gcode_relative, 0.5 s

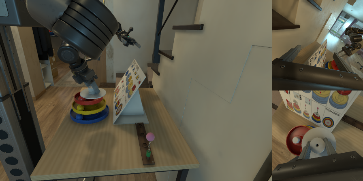R 334 -91 187, 33 33 -89, 69 -72 -1, 43. L 554 331 362, 33 -92 -23, -89 -38 24, 110. Camera 439 -721 459, 14 91 -40, 99 -13 6

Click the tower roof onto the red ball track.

T1 G91 G1 X-33.6 Y73.8 Z2.1 A-0.2 B-0.1 C4.9 S32.8
T2 G91 G1 X0.0 Y0.3 Z-0.1
